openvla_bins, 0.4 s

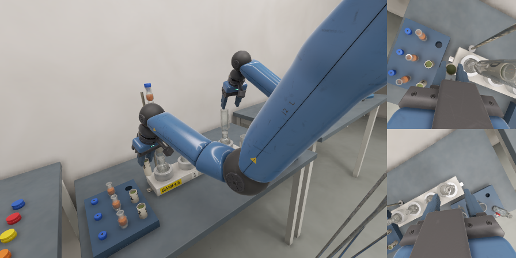R 174 -116 884, -4 65 76, 96 -19 21, 61. L -184 117 708, -27 71 66, 69 -34 64, 27. Camera 533, -9 -92 -39

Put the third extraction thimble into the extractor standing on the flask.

149 140 123 117 76 103 165 190 83 125 126 129 127 70
